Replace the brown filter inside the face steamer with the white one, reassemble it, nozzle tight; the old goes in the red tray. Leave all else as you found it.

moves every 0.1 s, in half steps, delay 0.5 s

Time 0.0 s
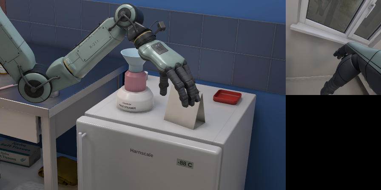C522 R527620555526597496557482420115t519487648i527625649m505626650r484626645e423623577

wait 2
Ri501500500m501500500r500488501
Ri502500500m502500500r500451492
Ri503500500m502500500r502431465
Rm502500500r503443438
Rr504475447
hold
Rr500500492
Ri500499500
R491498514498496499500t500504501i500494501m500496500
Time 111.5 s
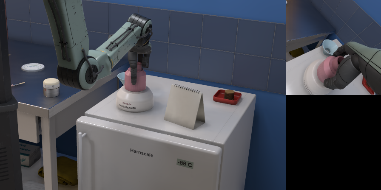C522 R496649673499600500516500599074t520510649i531603650m508603650r487551567e454610571

R500504500499562498500
R500504500498566499500
R502504501500568500500
R502504501500570500500
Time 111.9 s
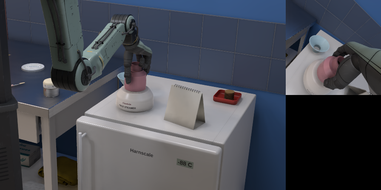C522 R496649673499600500558500582074t520510649i531603650m508603650r487551567e450611568

R502504501498574499500
R502504501498578499500
R500504500498574499500
R500504500498564499500
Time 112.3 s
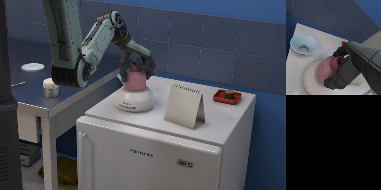C522 R496650673499600501589500545074t520510649i531603650m508603650r487551567e449610573

R502504499498542499500
hold
R501504498498504501500
hold
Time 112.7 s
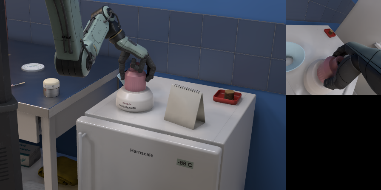C522 R496650673500600501600500491074t520510649i531603650m508603650r487551567e449607586

Rt502541493i498479498m500480497
R501502498t501520499i499490500m500490499
R500500500t500501500i500501500m500500501
R500500500500498500500t500499500m500501500
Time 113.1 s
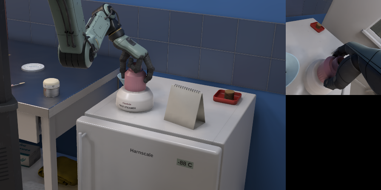C522 R496650673500600501594500466074t520510649i531603650m508603650r487551567e450603595

Ri500501500
R500500500500496500500m500501499
R500500500500492500500t499500500i500501500m500501500
R500500500500478500500t500496500i500505500m500505500r500499501
R501500498500460500500t499494500i500507500m500507500r500498506
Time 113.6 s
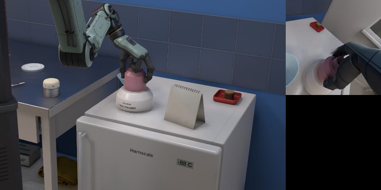C522 R496650673500600500594500466078t520508649i531604650m508604650r487551567e450603595

R501500498500442500500t499496500i499504500m500504500r500497508
R501500498500430500500t499500500i499500500m501500500r500498508
R501500498502424499500i500498500m500497500r500500506
R500500500502426499500t500502500i500497500r500500504
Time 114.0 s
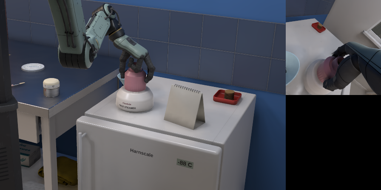C522 R496650673500600500596500471081t520506649i531606650m508606650r487551567e450603594

R500500500502432501500i500498500
R500500500500434500500r500500501
R500500500500436500500
R500500500502438501500
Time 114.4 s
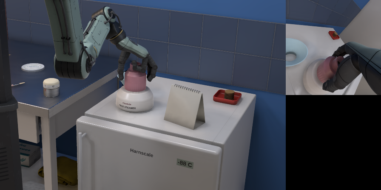C522 R496650673500600500599500517089t519502649i531610650m508610650r487548576e449608583

R502500499502440501500
R502500499502442501500
R500500500502442501500
R500500500500440500500
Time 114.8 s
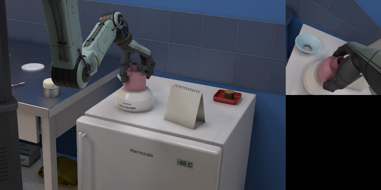C522 R495650673500600499576500565086t519504649i531608650m508608650r487548579e449611572

R500500500500440500500
R502500501499440502500
R502500501499436502500
R500500500500432500500
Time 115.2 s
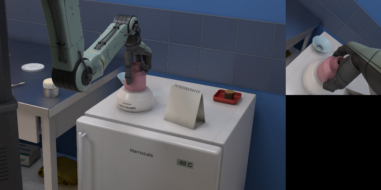C522 R496650673500600500539500592086t520504649i531608650m508608650r487548579e451611568

R501500498500428500500
R501500498498422501500
R502500501498418501500
R502500501498416499500
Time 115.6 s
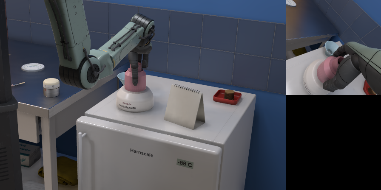C522 R496650673500600500493500600086t520504649i531608650m508608650r487548579e456610572

R500500500498412499500
R498500499498416501500
R498498499498430501500
R500498500498450499500
